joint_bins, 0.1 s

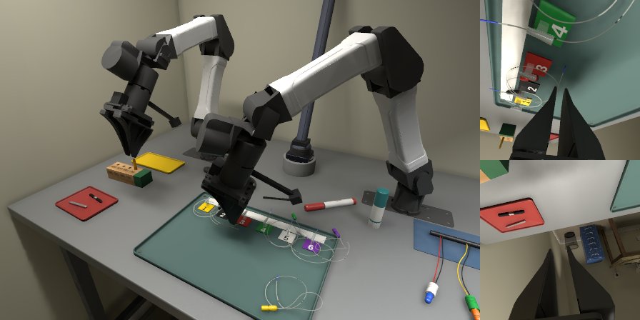R joints -2 -20 122 39 89 0, 360 -309 139, 62 -1 -78, 3 100 1, 19. L joints 47 27 91 41 78 -27, 344 -31 33, 9 -40 -91, 97 23 0, 10. Camera 751 217 422, -77 -44 -46, -49 87 -1

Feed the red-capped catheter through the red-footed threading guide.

128 128 128 128 128 128 64 128 128 129 126 128 127 34
